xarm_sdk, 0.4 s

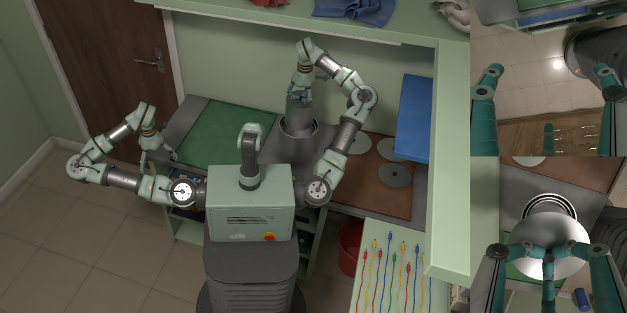R 520 -221 315, 0 0 -100, -82 58 0, 12, tips 0 -14 131, 13 7 131, -12 6 131. L 295 370 210, 0 0 -100, 0 -100 0, 142, tips 0 82 147, 71 -41 147, -71 -41 147. Base. Camera -743 12 1351, 68 3 -74, 1 -100 -3
right.set_servo_cartesian([520.1, -220.7, 315.3, 179.9, 0.0, -125.2])
right.set_gripper_position(73)
right.move_thumb(0.0, -14.3, 130.8)
right.move_index(12.6, 6.5, 130.6)
right.move_middle(-12.1, 6.5, 130.8)
left.set_servo_cartesian([294.8, 369.9, 210.2, 180.0, 0.1, 0.1])
left.set_gripper_position(850)
left.move_thumb(0.0, 82.0, 146.6)
left.move_index(71.1, -41.0, 146.5)
left.move_middle(-71.1, -41.0, 146.5)
base.move(0.0, 0.0, 0.0)

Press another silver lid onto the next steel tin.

right.set_servo_cartesian([517.4, -221.1, 286.9, 179.9, 0.0, -125.2])
right.set_gripper_position(0)
right.move_thumb(0.0, -1.6, 122.1)
right.move_index(-4.4, -2.4, 117.4)
right.move_middle(4.6, -3.1, 116.4)
left.set_servo_cartesian([294.6, 370.0, 210.2, 179.9, 0.2, 0.1])
base.move(-0.1, 0.0, 0.0)
